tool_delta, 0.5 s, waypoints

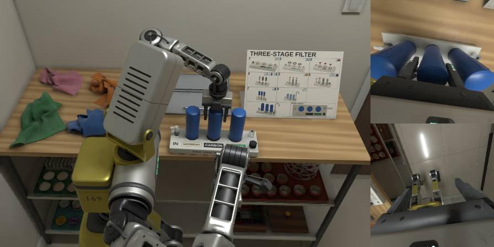R 122 825 530, 0 100 0, -1 0 -100, 110. L 132 948 1028, 0 100 0, 99 0 -13, 66. Base. Camera 1938, 1 69 72, 100 -1 0

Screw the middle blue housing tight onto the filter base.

R500500500 L500500500500500501486 B500500500
